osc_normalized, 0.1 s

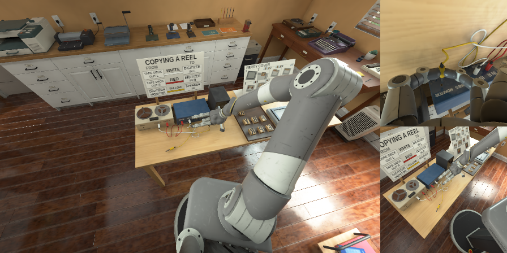R 580 142 40, 15 45 -88, -35 86 37, 5, tips 0 -19 157, 30 125 156, 0 10 161, -30 126 155. Camera 11 169 811, 56 10 -82, 17 -98 0

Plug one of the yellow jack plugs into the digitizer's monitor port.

[0.024, 0.010, 0.000, -0.011, 0.026, 0.007, 1.00, 0.000, 0.000, 0.000, 0.000, 0.000, 0.000, 0.000, 0.000, 0.000, 0.000, 0.000, 0.000]
